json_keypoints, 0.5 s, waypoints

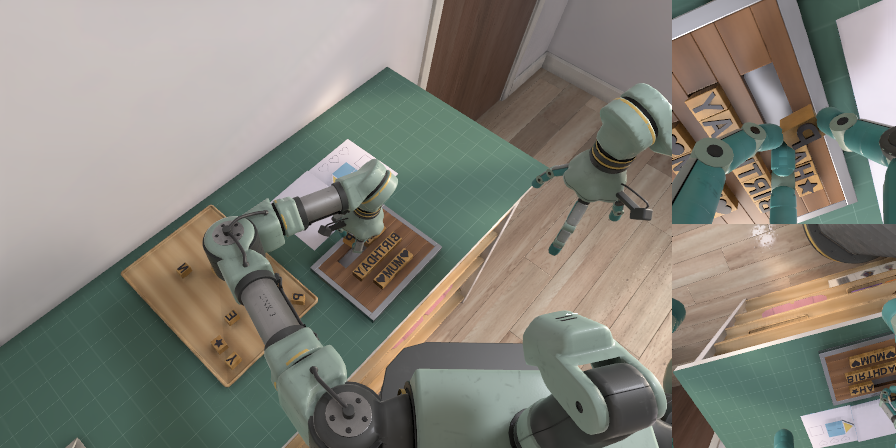R 423 -181 306, 0 0 -100, 0 100 0, 142, tips 0 -82 147, 71 41 147, -71 41 147. L 508 188 62, 7 9 -99, 54 83 11, 19, tips 0 35 147, 7 -5 147, -7 -5 147. Base. Camera -80 235 1046, 54 0 -84, 1 -100 1
{"right": {"points": [423.7, -181.0, 426.4, 423.1, -262.0, 306.4, 423.4, -99.9, 306.4], "thumb": [0.0, -81.8, 146.7], "index": [70.7, 40.7, 146.7], "middle": [-70.8, 40.7, 146.7]}, "left": {"points": [499.7, 177.3, 181.4, 518.7, 203.7, 64.3, 497.6, 171.3, 60.0], "thumb": [0.0, 34.7, 147.4], "index": [7.2, -4.9, 147.3], "middle": [-7.3, -4.9, 147.4]}, "base": [0.0, 0.0, 0.000]}

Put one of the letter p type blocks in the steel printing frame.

{"right": {"points": [423.5, -180.9, 426.5, 423.1, -261.8, 306.4, 423.4, -99.7, 306.5]}, "left": {"points": [501.8, 149.4, 173.8, 519.8, 169.4, 56.3, 503.6, 151.4, 53.3], "thumb": [0.0, 26.2, 145.3], "index": [4.0, 1.2, 144.5], "middle": [-4.1, -0.2, 144.9]}, "base": [-0.2, 0.3, -0.001]}
